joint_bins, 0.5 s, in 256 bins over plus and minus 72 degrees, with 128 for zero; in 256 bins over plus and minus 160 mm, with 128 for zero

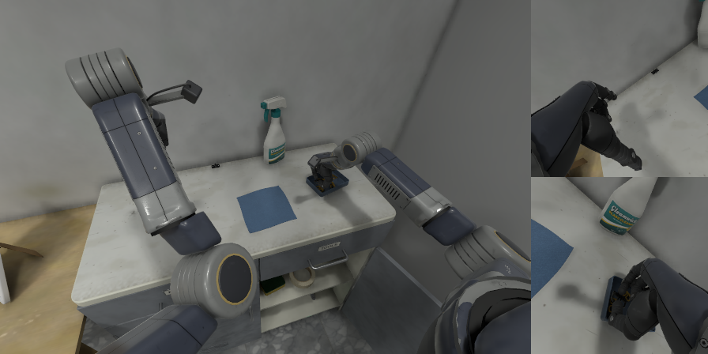R joints 59 64 -73 78 54 -64 12, 602 -352 42, 0 0 -100, 100 3 0, 4, tips 18 32 107, 18 59 108, 6 45 65, -10 42 57, -22 41 52. L joints -44 77 41 80 -50 -98 -13, 589 62 247, 0 0 -100, -100 0 0, 72, tips 15 12 123, 15 -106 124, 6 -43 74, -10 -40 66, -21 -39 59. Torso joints 528. Camera 114 -26 572, 71 -22 -67, -29 -96 0

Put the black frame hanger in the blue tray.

121 129 127 127 103 118 172 0 128 128 128 128 128 128 128 128 128 128 128 128 128 128 128 128 128 128 128 128 128 128 190 128 128 128 128 128 128 128 128 128 128 128 128 128 128 128 128
